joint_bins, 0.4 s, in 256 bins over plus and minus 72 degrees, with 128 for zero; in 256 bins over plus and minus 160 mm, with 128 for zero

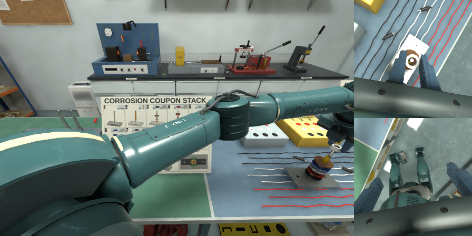R joints 133 30 -81 93 -48 115 -105, 335 -111 449, 0 0 -100, 0 -100 0, 110. L joints 89 -9 -76 36 -112 70 19, 672 -77 184, 44 -21 -87, -44 -90 -1, 23. Torso joints 395. Base. Head 44 34. Camera 93 61 501, 60 57 -56, 69 -72 0

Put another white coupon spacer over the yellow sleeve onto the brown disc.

128 128 128 128 128 128 128 255 124 128 126 128 126 124 129 32 128 128 128 128 128 128
